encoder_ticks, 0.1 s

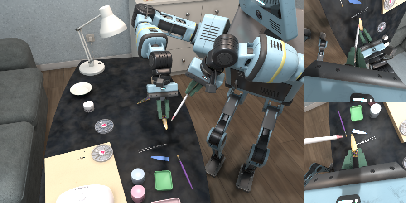R joints -13 116 51 120 -84 50 -166, 535 -263 126, 40 31 -86, 63 -78 1, 16. L joints 150 -5 -89 64 -56 75 83, 504 -179 254, -7 -44 -90, 23 -88 41, 6. Torso joints 241. Camera 1162 55 776, -66 -39 -64, -51 86 0
1903,3371,2625,3418,1092,2619,157,16,3753,1986,1033,2778,1405,2901,2993,6,241

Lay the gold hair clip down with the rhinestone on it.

1904,3371,2625,3418,1091,2619,158,12,3748,1979,1030,2772,1403,2897,2990,0,241
